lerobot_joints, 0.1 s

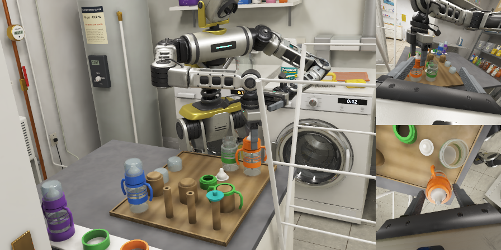R joints 86 29 -92 82 -93 86 165, 509 -132 128, 0 -1 -100, -93 38 0, 69. L joints 40 50 -72 123 1 4 -129, 376 -17 196, 33 -94 -1, -94 -33 0, 110. Torso joints 473. Base. Camera 1519 -789 655, -86 37 -36, 42 91 -8
{"right_j1.pos": 86.3, "right_j2.pos": 28.7, "right_j3.pos": -91.8, "right_j4.pos": 81.6, "right_j5.pos": -92.9, "right_j6.pos": 86.3, "right_j7.pos": 165.1, "right_grip.pos": 63, "left_j1.pos": 40.0, "left_j2.pos": 50.5, "left_j3.pos": -72.3, "left_j4.pos": 122.6, "left_j5.pos": 1.2, "left_j6.pos": 3.5, "left_j7.pos": -129.1, "left_grip.pos": 100, "t1.pos": 472.8, "forward.pos": 0.0, "left.pos": 0.0, "turn_left.pos": 0.0}

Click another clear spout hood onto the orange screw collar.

{"right_j1.pos": 86.8, "right_j2.pos": 29.0, "right_j3.pos": -91.5, "right_j4.pos": 82.0, "right_j5.pos": -92.5, "right_j6.pos": 86.9, "right_j7.pos": 164.7, "right_grip.pos": 63, "left_j1.pos": 39.9, "left_j2.pos": 50.5, "left_j3.pos": -72.3, "left_j4.pos": 122.5, "left_j5.pos": 1.2, "left_j6.pos": 3.6, "left_j7.pos": -129.1, "left_grip.pos": 100, "t1.pos": 472.9, "forward.pos": 0.0, "left.pos": 0.0, "turn_left.pos": 0.0}
